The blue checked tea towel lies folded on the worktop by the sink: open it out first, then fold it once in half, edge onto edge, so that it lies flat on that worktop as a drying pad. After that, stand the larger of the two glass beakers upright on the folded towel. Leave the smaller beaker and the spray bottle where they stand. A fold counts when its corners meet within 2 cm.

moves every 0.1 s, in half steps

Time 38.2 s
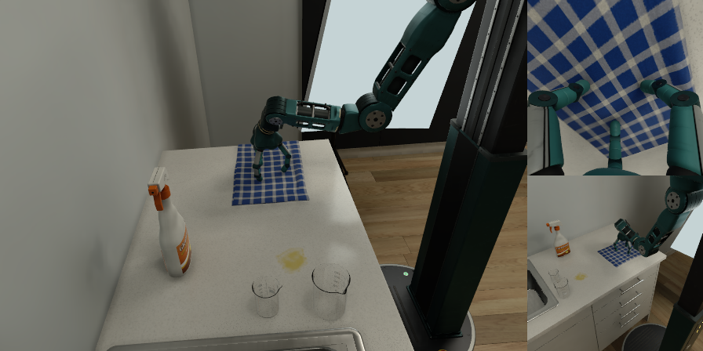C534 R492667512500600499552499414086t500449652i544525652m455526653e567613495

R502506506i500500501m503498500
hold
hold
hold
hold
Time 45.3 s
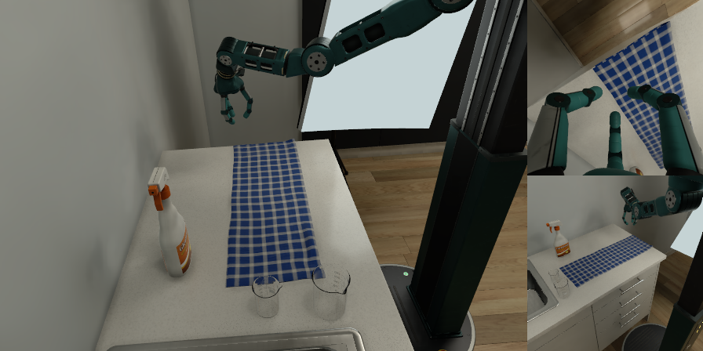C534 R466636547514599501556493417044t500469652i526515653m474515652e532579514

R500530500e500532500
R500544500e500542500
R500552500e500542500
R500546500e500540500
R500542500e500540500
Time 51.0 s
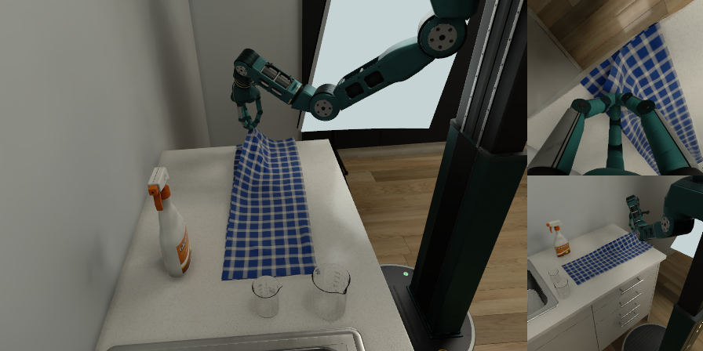C534 R478645550512599501550495414000t500494653i505503653m489506652e538613515

R568422504501510502500
R571430505501508502500
R566446503508494504500
R561462502514482506500
R561470500521490508500
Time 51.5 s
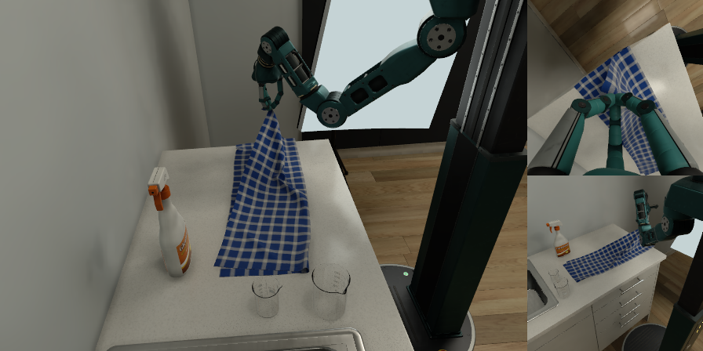C534 R497628551505599509552505415000t500494653i505503653m489506652e544619516

R561474500524506511500
R565478501523518512500
R570484501521524512500
R581494504518526511500
R592502505516526512500
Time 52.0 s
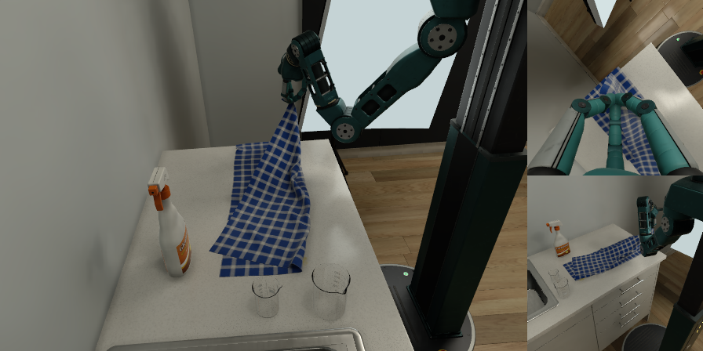C534 R514623552497596527537526411000t500494653i505503653m489506652e554629510

R596514506511520509500
R596526506506516505500
R592538507501518496500
R586548507498522486500
R580558507495520483500
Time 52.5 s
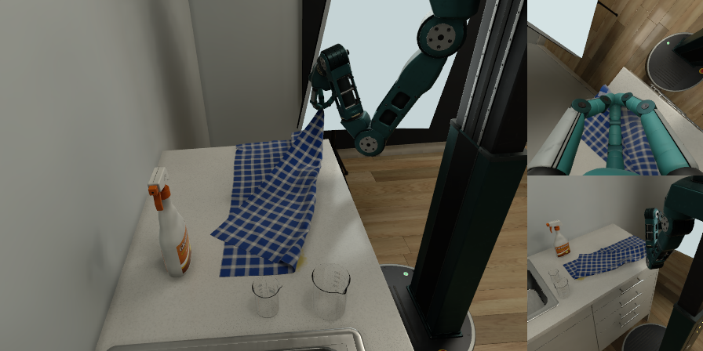C534 R542633554504595531518530406000t500494653i505503653m489506652e572640507

R575566506489516485500
R569570506479510492500
R563572506473508500500
R550564507469504508500
R540556507471500513500
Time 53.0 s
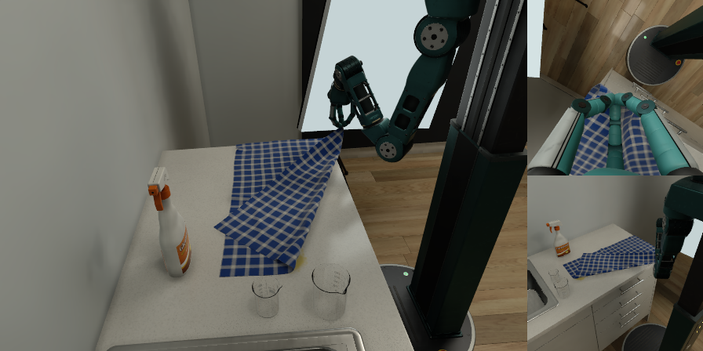C534 R559651555507599508512508401000t500494653i505503653m489506652e589645505

R535558504479506513500
R534564502488512510500
R532560501495512506500
R527552500499508504500
R515532502501504502500
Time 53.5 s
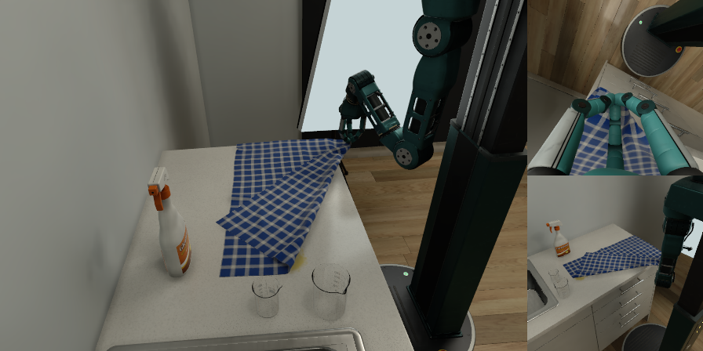C534 R567667555500600499504499400000t500494653i505503653m489506652e601646496

hold
hold
hold
hold
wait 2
R500498500
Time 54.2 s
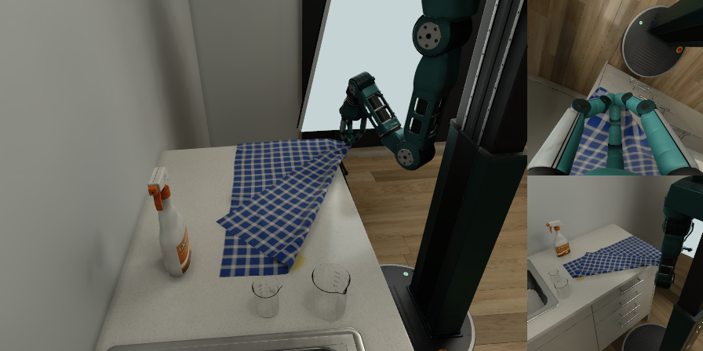C534 R567667556500600500504500400000t500494653i505503653m489506652e601646495

hold
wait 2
R500498500t500522485i473484475m527484479
Rt500504494i491495490m512493491
R500496500t500487499i514508498m492505498
R500494500t500475501i521512500m485509501
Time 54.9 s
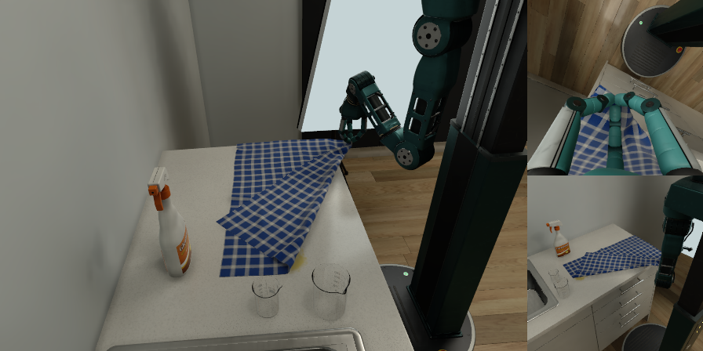C534 R567666556500600500504500400008t500488651i509505650m487507650e601646496

R502490499t500475501i524514501m482510501
R502484499501500497500t500485501i515509502m488507502
R497458499504504492500t500496500i506503501m495503501
R492436494508506487500t500501500m500500501
R480444481516504483500
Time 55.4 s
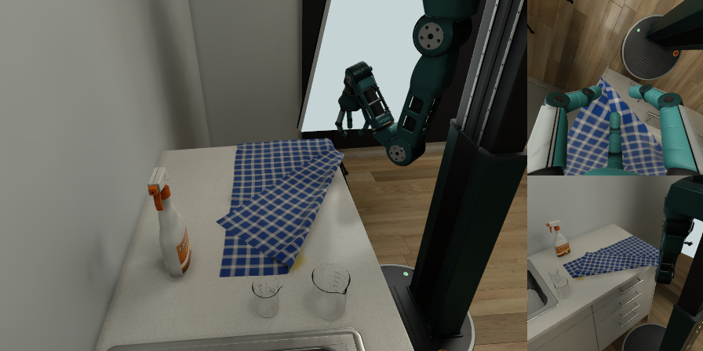C534 R566656555507600505501505400046t500469652i528516653m473516653e596646501

R467466466521498481500t500501500
R452486446519484486500
R441498430508470493500
R439504431499464498500i499500500
R441506437496462501500
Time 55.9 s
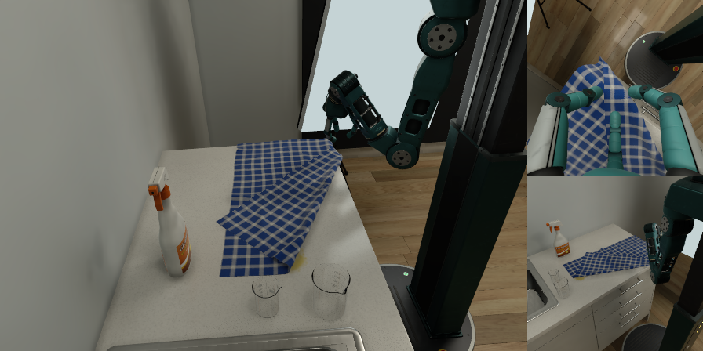C534 R552653539512598518523515404045t500469652i527516653m473515653e594646497

R442506443492462502500
R445506444489464504500
R450504446485466505500
R452504448483466507500
R447504443483468507500
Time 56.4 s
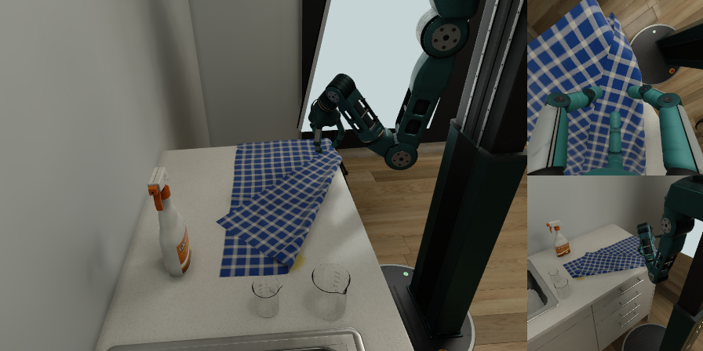C534 R538654524503599510553507416045t500469652i527515653m473515653e591646496

R438506435485470505500
R429506428490474501500
R424506423497478497500
R423506419498482494500
R425506419498486494500
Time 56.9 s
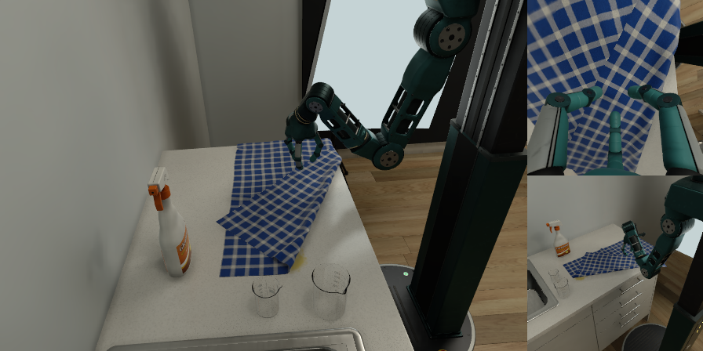C534 R518656503505600505570500429045t500469652i527515653m473515653e579643492

R425506419498488494500
R423506419498488494500
R423506419499482496500
R423504419499476498500
R425504419499472498500
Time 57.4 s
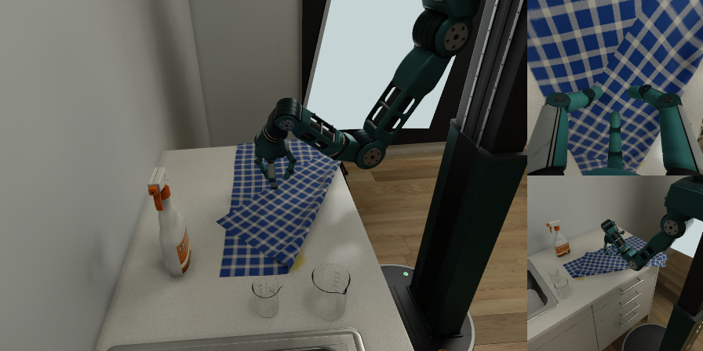C534 R497658481509599507581496442045t500469652i527515653m473515653e562635483

R425506419499472498500
R425506421499472498500
R423506421499470498500
R426506423499472498500
R429508426500474500500
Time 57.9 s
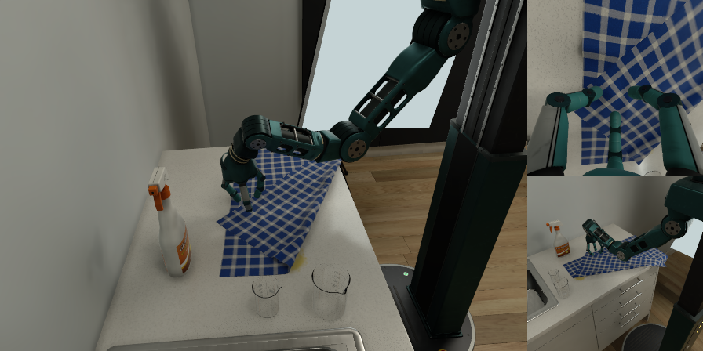C534 R477660459511599510594493465045t500469652i527515653m473515653e547622472

R439516437498478501500
R454526452498482501500
R473534475499490503500
R489536493499496503500
R499524503
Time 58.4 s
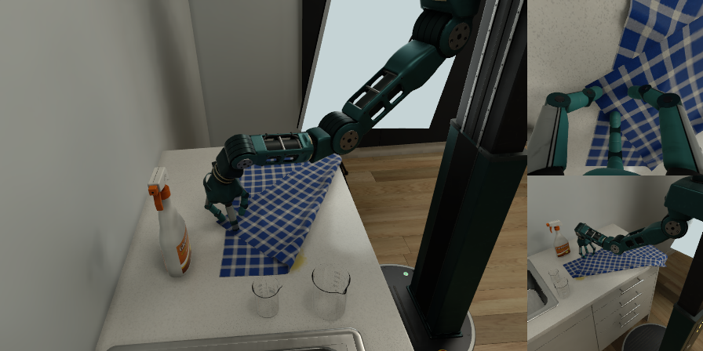C534 R468667450510599510597493476044t500469652i527515653m474515652e540613466

R499508503
hold
Rm499501500
Rt500503500i497498500m502499500
R501506504t500505500i495497500m504498500
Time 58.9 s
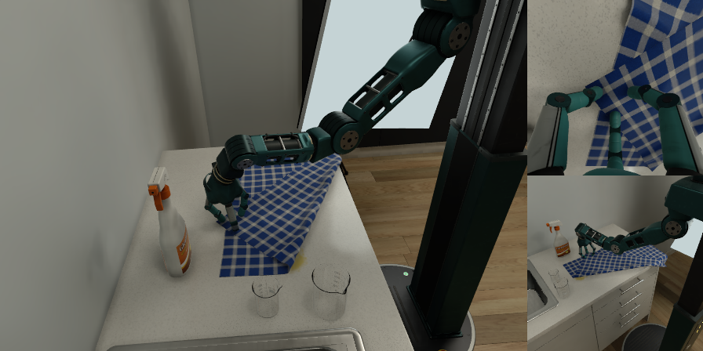C534 R468667450509599510597493476042t500471652i525515653m475514652e540613466

R501508504t500505500m503498501
Rt500505500i495497500m503498501
Rt500505500i495497500m503499501
Rt500505500i495497500m503498501
Rt500505500i495497500m503498501
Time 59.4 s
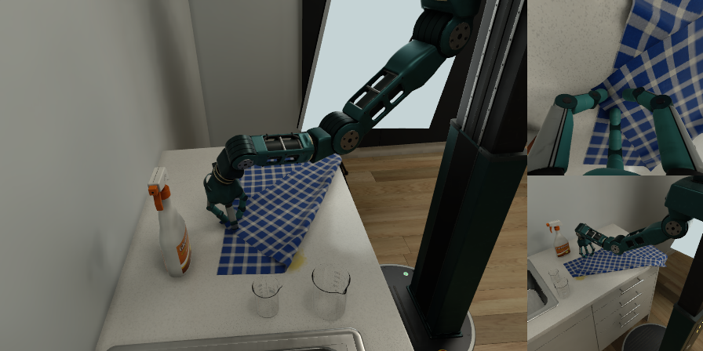C534 R468667450509599510597493476026t500478652i518510653m481511652e540613466

Rt500505500i495497500m503498501
Rt500505500i495497500m503498501
Rt500505500i495497499m503498500
Rt500505500i495497499m504498500
Rt500505500i495497499m504498500
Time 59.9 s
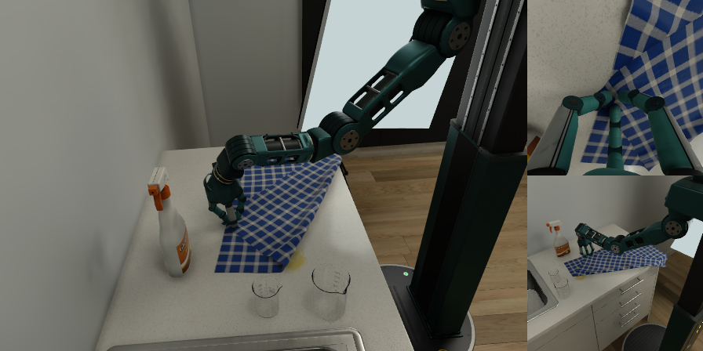C534 R468667450509599510597493476013t500486653i512507653m486508652e540613466

Rt500505500i495497500
Rt500505500i495497500m503498501
Rt500506499i495497499m504498500
Rt500501499i493496499
Ri493496499m505497500
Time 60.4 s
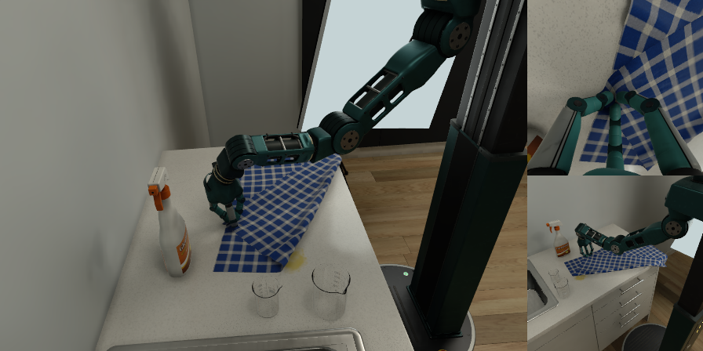C534 R468667450509599510597494476008t500487654i509505654m488507653e540613466

Ri492496499m501499500
R501506504t500502499i494496498m501499499
R505494503t500512494i485492490m512493492
R509480501t500521488i475486479m524486483
R511470496t500527483i469482470m529483476
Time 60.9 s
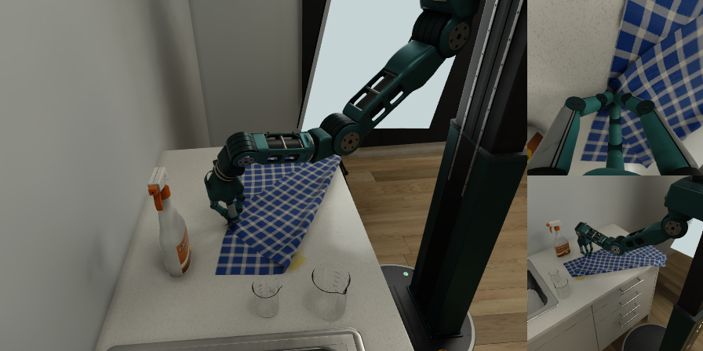C534 R469665450509599510597493476000t500488652i504502653m493504650e541614466

R515466495m526485479
R517468495
R515472495
R510484497
hold
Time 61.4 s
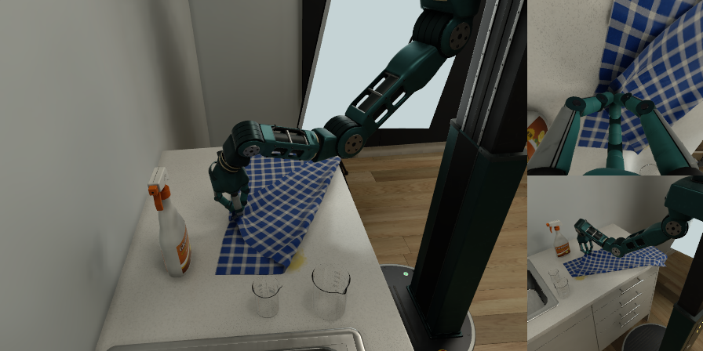C534 R473658449509599510597493476000t500489652i504502653m494504650e543615466

R500500500
hold
hold
hold
hold
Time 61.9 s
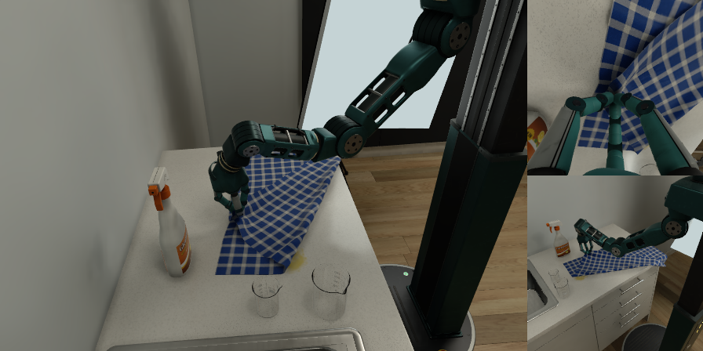C534 R473658449509599510597493476000t500489652i504502653m494504650e543615466

hold
hold
R519462492498494501500
R539426484498488501500
R550414478498486501500
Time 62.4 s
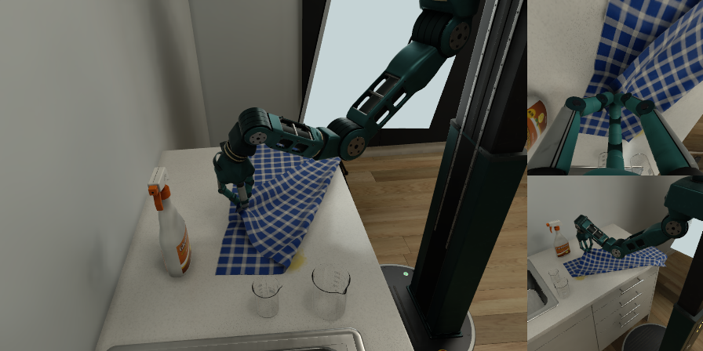C534 R478648446508599510598494482000t500489652i504502653m494504650e544616465

R554418477498486501500
R559422475498486501500
R561430475498484501500
R556444476499478504500
R552456478500476513500
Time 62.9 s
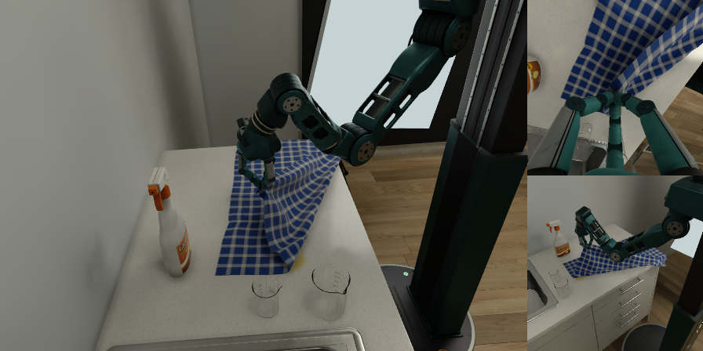C534 R493629440502600509600498498000t500488652i504502653m494504650e548618460

R556462476500486521500
R563464474499496530500
R572466469497500532500
R582470466496502528500
R587478463496498522500m526485479
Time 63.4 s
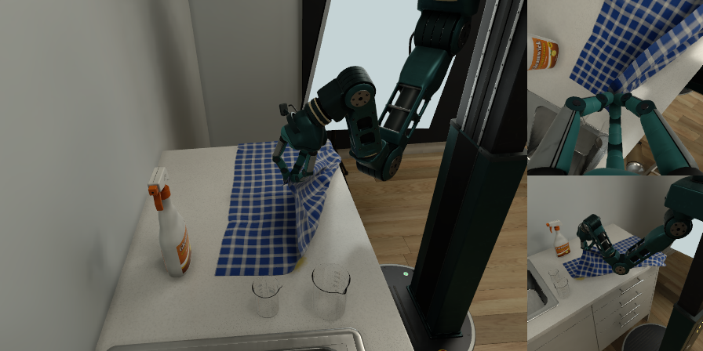C534 R512620432475597506597525501000t500488652i504502653m494504650e563625453

R591488461497492518500
R591500461495486512500
R589512462495480506500
R585522463498474501500
R581528464501468496500
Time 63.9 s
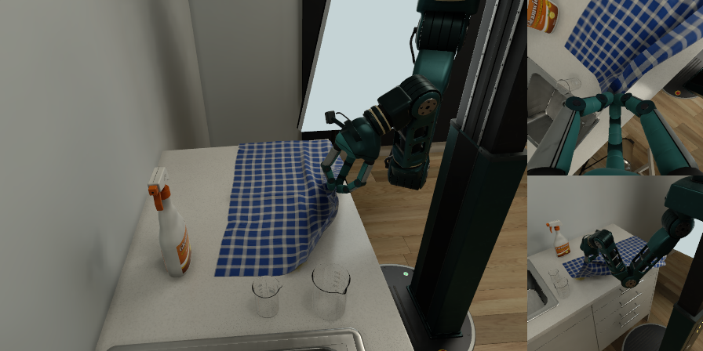C534 R536622421467594497593533518000t500488652i504502653m494504650e582632452

R572532469502466493500
R561536473503468491500
R554538477505468488500
R550538478504468486500
R547542477505470484500
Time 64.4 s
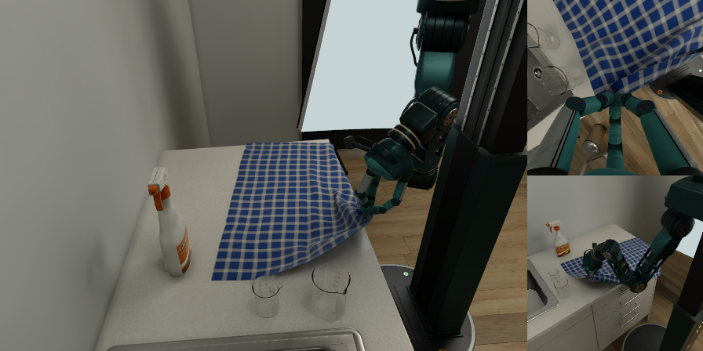C534 R552633414478597493585523547000t500489652i504502653m494504650e590637457

R547550477507474481500
R551560476507486477500i470483472
R553570475507500475500
R549570476506516479500
R542566481506524486500
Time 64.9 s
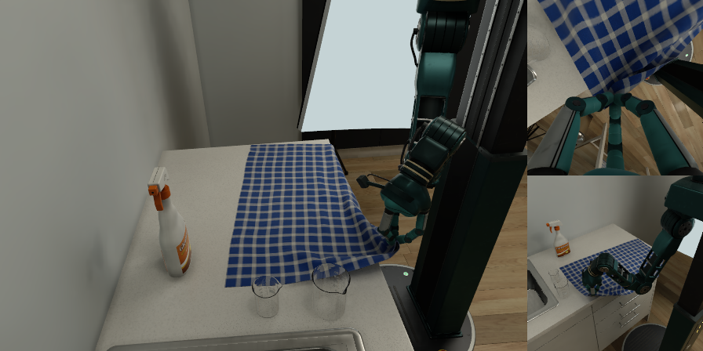C534 R566650408497600499587503548000t500489652i504502653m494504650e594640462

R537566484504518492500
R535570485501508497500
R531564486499500498500
R524552490498496501500
R513528496498496501500
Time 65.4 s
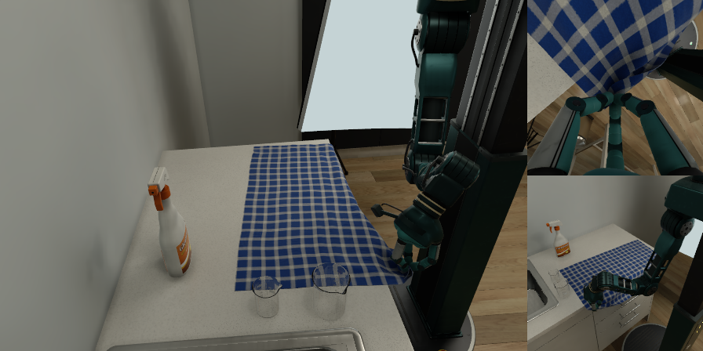C534 R574667405499600500589500545000t500489652i504502653m494504650e599642468

R504508499
hold
hold
hold
hold
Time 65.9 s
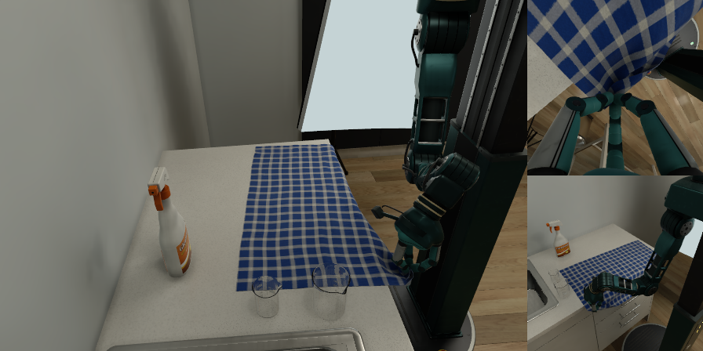C534 R574667404500600500589500545000t500489652i504502653m494504650e599643469

hold
hold
hold
hold
hold
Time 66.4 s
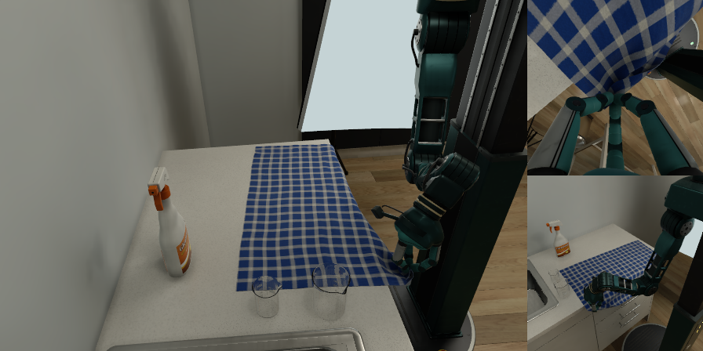C534 R574667404500600500589500545000t500489652i504502653m494504650e599643469

hold
hold
hold
hold
hold
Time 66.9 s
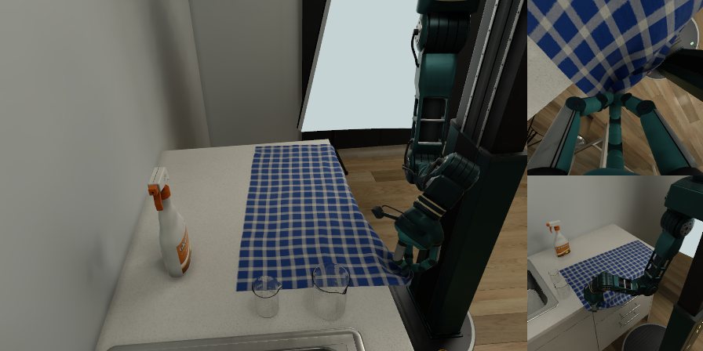C534 R574667404500600500589500545000t500489652i504502653m494504650e599643469

hold
hold
hold
R498496501
R481472506500508500500
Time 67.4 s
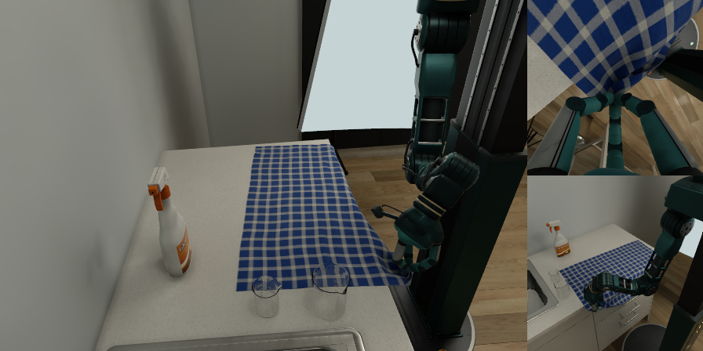C534 R574666405500600500590500545000t500489652i504502653m494504650e599643468

R460446512500514500500
R447438517500516500500
R443444518500514500500
R437450520499506503500
R433456521499500504500
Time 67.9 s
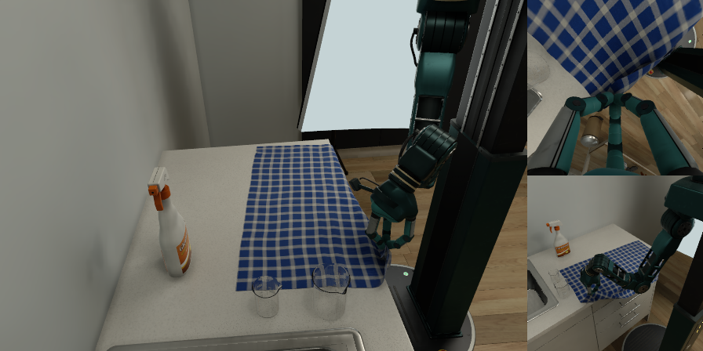C534 R560652409499600499594501535000t500488652i504502653m494504650e592639461

R429464522499502504500
R426474523499508503500
R422482524500516500500
R422492524502522499500
R425500521501528497500
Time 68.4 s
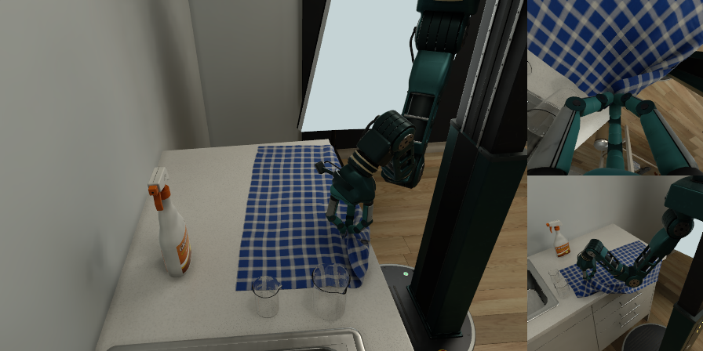C534 R538645416498600499597502522000t500488652i504502653m494504650e581636459

R427508521501532497500
R427518523501528497500
R427526523502522499500
R429536522501518502500
R433542521501518502500
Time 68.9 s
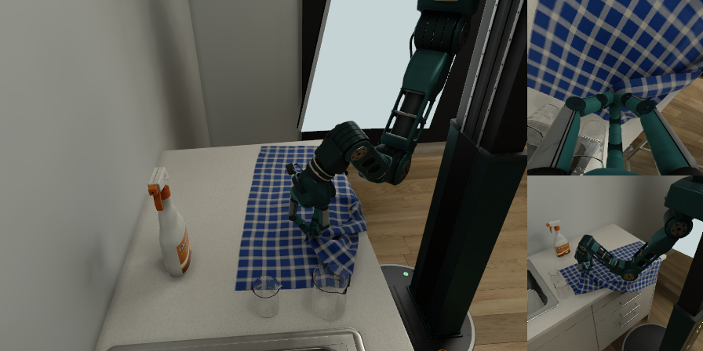C534 R520651421500600500600500501000t500488652i504502653m494503650e572633460

R441550518500516500500
R448552516499516503500
R458550513499514503500
R469542509501512502500
R483522505
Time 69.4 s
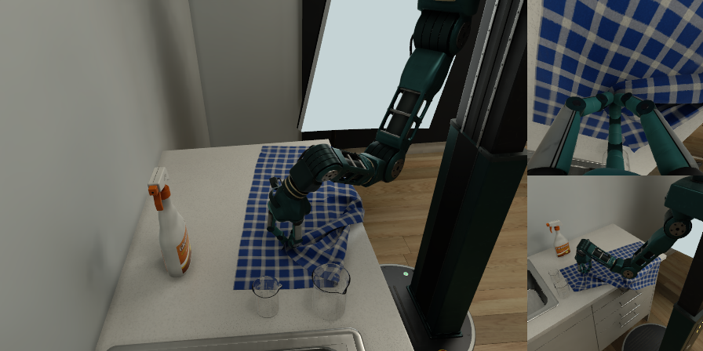C534 R506665425500600501599500487000t500488652i504502653m494503650e569633463

R494506502
hold
hold
hold
hold
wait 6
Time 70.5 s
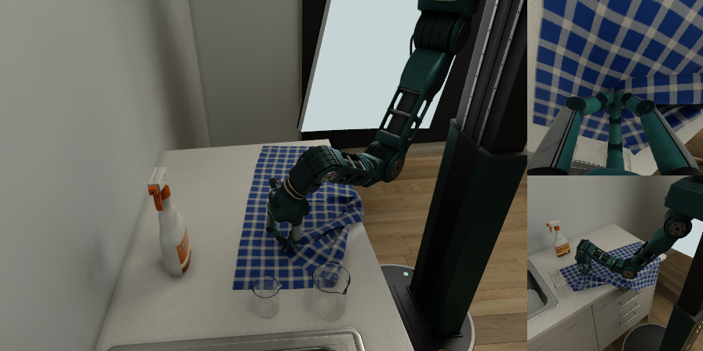C534 R506665425500600501599500486000t500488652i504502653m494503650e569633463

R511502507
R524504516
R529504518
R527506519
R516506512
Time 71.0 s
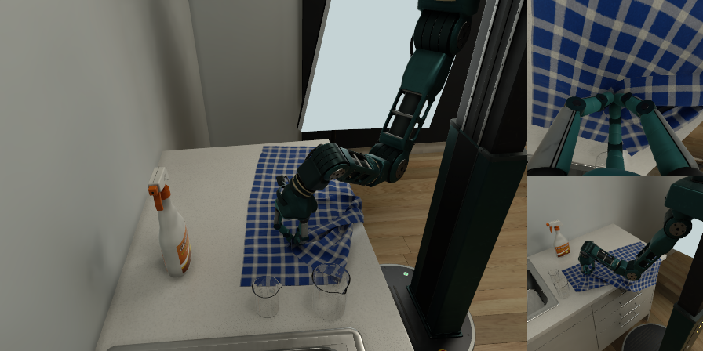C534 R511666429499600500599501486000t500488652i504502653m494503650e573636466

hold
R500502500
hold
hold
hold
hold
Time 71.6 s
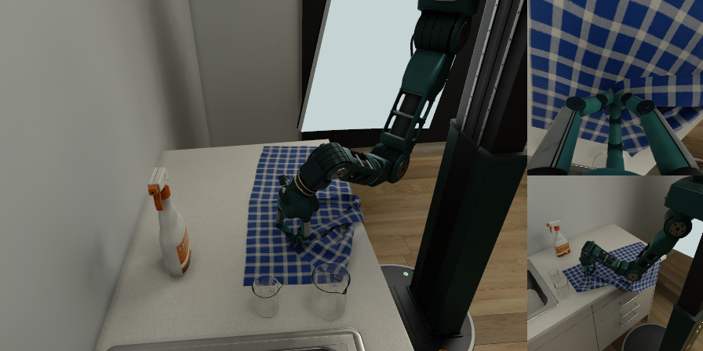C534 R512666429500600501599501486000t500488652i504502653m494503650e573637467

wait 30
R500500500t500515490i481489482m515491488
R500498500t500485501i512507499m487508502
R500496500t500459501i539522501m462522504
Rt500458502i546526501m455526504
R500494500t500470500
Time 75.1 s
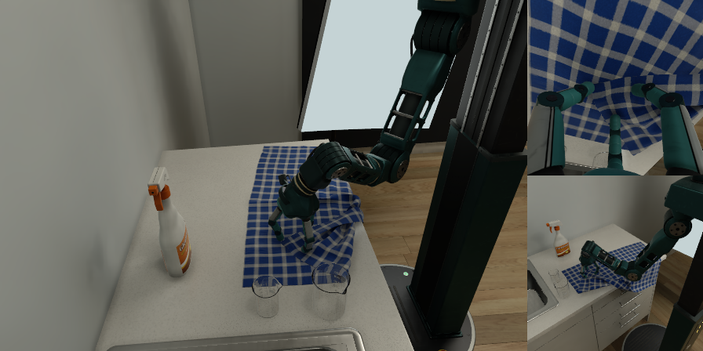C534 R512665429500600501599500487077t500451654i539523654m460523654e573637467

R500492500t500486498
R500490500500502500500m494503499
R499474509500504500500
R497456518500504500500
R494452529500508500500
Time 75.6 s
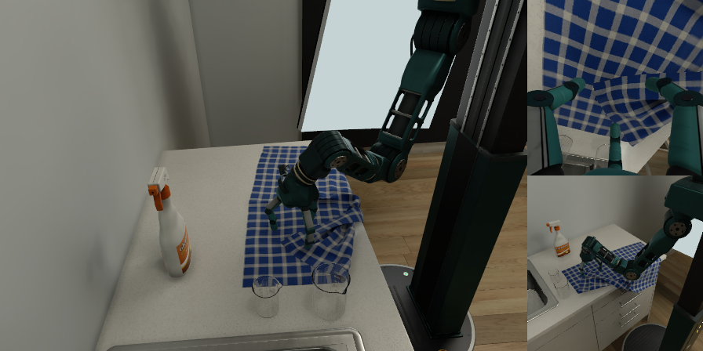C534 R512658432499600500599501484100t500442652i551529652m450529653e572636466

R492460542499512498500
R491478557499516498500
R488494571500520500500
R486504578500522500500
R486508578500522500500
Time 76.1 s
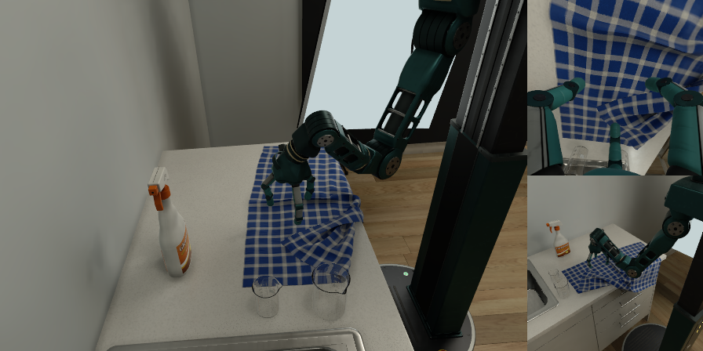C534 R508655449500600499594500467100t500442652i551529652m450529653e569636471

R486508578502522499500
R486508578502522499500
R486508578500522500500
R486508578500520500500
R486508578503520501500
